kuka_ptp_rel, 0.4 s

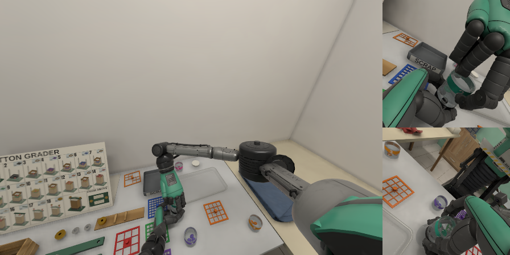R joints 72 25 -86 75 101 -106 -131, 408 -111 106, 0 -1 -100, -100 -6 0, 40, tips 15 18 124, 24 71 125, 6 74 125, -10 43 56, -22 42 51. L joints 16 22 -66 96 -47 -32 152, 416 -115 46, 30 -87 -40, -94 -33 0, 33, tips 15 -20 124, 24 -66 125, 6 -70 125, -10 -41 57, -22 -41 52. Torso joints 333. Base. Camera 104 -36 617, 80 -35 -48, -39 -92 2

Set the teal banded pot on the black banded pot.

R: PTP_REL {A1 -1.41, A2 0.65, A3 1.05, A4 -1.05, A5 0.58, A6 2.07, A7 3.13}
R: GRIP(25.2)
L: PTP_REL {A1 0.06, A2 -0.05, A3 -0.01, A4 -0.09, A5 0.08, A6 0.02, A7 -0.03}
L: GRIP(17.4)
